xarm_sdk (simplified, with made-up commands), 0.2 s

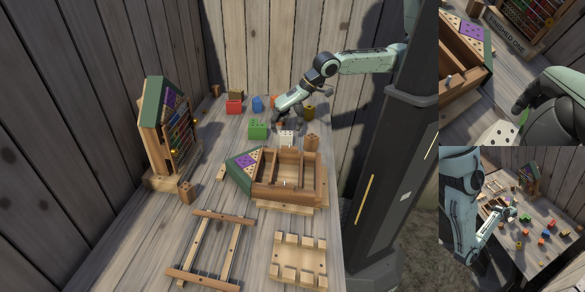R 159 293 91, 0 0 -100, 42 91 0, 45, tips 20 13 149, 19 101 150, 8 53 90, -13 48 80. Base. Camera -517 806 637, 76 -26 -59, -39 -92 -10
arm.set_servo_cartesian([159.0, 293.1, 91.1, -179.8, 0.0, 155.2])
arm.set_gripper_position(331)
arm.move_thumb(19.7, 12.6, 149.0)
arm.move_index(19.4, 100.6, 150.1)
arm.move_middle(7.7, 52.6, 89.7)
arm.move_ring(-13.4, 48.2, 79.7)
base.move(0.0, 0.0, 0.0)

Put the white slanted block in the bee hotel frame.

arm.set_servo_cartesian([158.9, 293.1, 84.1, -179.8, 0.0, 155.1])
arm.set_gripper_position(338)
arm.move_thumb(19.6, 11.7, 149.0)
arm.move_index(19.5, 101.2, 150.2)
arm.move_middle(7.7, 53.0, 89.5)
arm.move_ring(-13.0, 48.2, 79.5)
